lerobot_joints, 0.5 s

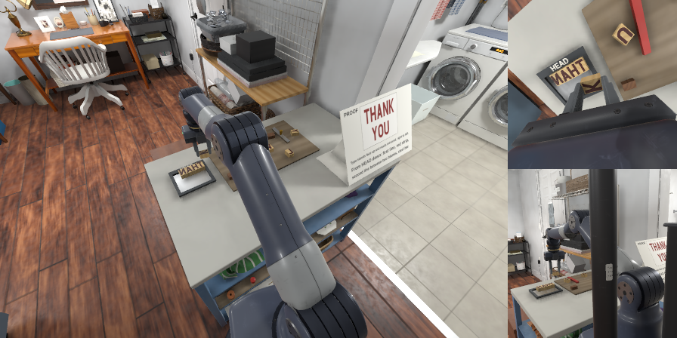R joints -18 63 34 1 82 9, 672 200 114, 0 1 -100, 15 -99 -1, 35. Torso joints 502. Base. Head -12 47. Camera 20 138 688, 67 -14 -73, -21 -98 0
{"j1.pos": -17.8, "j2.pos": 63.0, "j3.pos": 34.0, "j4.pos": 0.6, "j5.pos": 82.5, "j6.pos": 9.3, "grip.pos": 32, "t1.pos": 502.3, "forward.pos": 0.0, "left.pos": 0.0, "turn_left.pos": 0.0, "pan.pos": -11.9, "tilt.pos": 47.0}

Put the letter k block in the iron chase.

{"j1.pos": -24.0, "j2.pos": 66.4, "j3.pos": 27.4, "j4.pos": 0.2, "j5.pos": 85.6, "j6.pos": -40.8, "grip.pos": 1, "t1.pos": 502.3, "forward.pos": 0.0, "left.pos": 0.0, "turn_left.pos": 0.0, "pan.pos": -11.8, "tilt.pos": 47.0}
